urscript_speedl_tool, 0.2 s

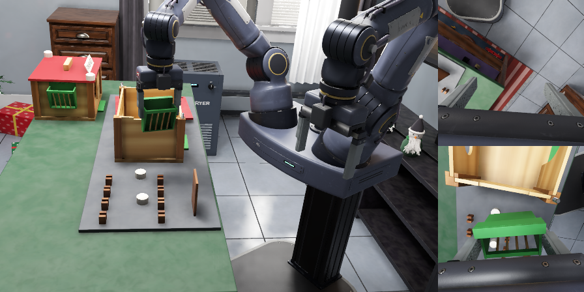R -121 464 1083, 0 100 0, 92 0 39, 85. L 234 387 740, 0 100 0, 60 0 -80, 110. Base. Camera 660, 4 45 89, 100 -8 0

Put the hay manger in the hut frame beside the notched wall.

speedl(in_tool([0.129, -0.044, 0.065, 0.00, -0.01, 0.85]), a=5) # right
rq_move(80) # right
speedl(in_tool([0.000, -0.002, -0.001, 0.00, 0.00, 0.00]), a=5) # left
rq_move(0) # left
set_base([0.000, 0.000, 0.00])
